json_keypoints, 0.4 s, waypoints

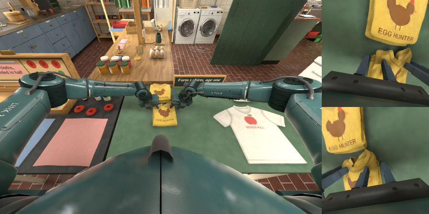R 544 -87 30, 24 29 -92, 10 -96 -28, 36. L 542 43 27, 26 -26 -93, -2 -97 26, 36. Base. Head 0 50. Camera 106 0 550, 64 0 -77, 0 -100 0
{"right": {"points": [515.2, -122.3, 141.0, 541.7, -60.5, 37.8, 547.1, -114.0, 22.3]}, "left": {"points": [510.9, 73.5, 138.7, 541.6, 15.8, 34.2, 543.0, 69.8, 19.7]}, "base": [0.0, 0.0, 0.000], "head": [-0.001, 0.872]}

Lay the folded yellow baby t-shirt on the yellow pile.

{"right": {"points": [516.7, -121.0, 136.5, 543.2, -59.2, 33.2, 548.6, -112.8, 17.7]}, "left": {"points": [511.9, 71.9, 134.7, 542.6, 14.2, 30.3, 544.0, 68.2, 15.8]}, "base": [0.1, 0.0, 0.000]}
